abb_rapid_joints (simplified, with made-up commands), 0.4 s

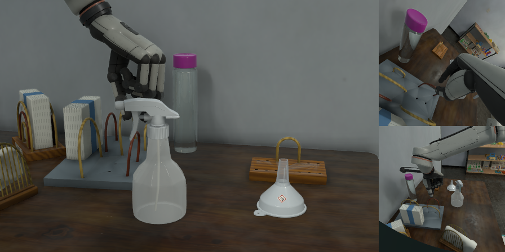R joints -30 35 75 -62 93 73, 668 212 140, -9 2 -100, 45 -89 -6, 3, tips 21 49 176, 22 84 178, 9 62 105, -14 57 93, -31 55 84. Torso joints 419. Camera -115 -462 400, 79 55 -27, 57 -82 -1
MoveAbsJ [-29.8,35.2,75.1,-62.2,93.1,73.4], v10, fine, tool0;
g_MoveTo 2.7;
Set_thumb [21.4,49.0,176.5];
Set_index [22.3,84.5,178.5];
Set_middle [9.1,61.6,105.2];
Set_ring [-13.9,56.7,93.4];
Set_little [-30.7,55.2,84.4];
Set_torso [419.1];

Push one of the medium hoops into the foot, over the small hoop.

MoveAbsJ [-29.6,36.6,76.6,-60.9,90.3,76.2], v80, fine, tool0;
Set_thumb [21.5,48.9,176.6];
Set_index [22.2,84.4,178.4];
Set_middle [8.3,61.9,105.0];
Set_ring [-14.0,56.8,92.8];
Set_little [-30.4,55.1,84.3];
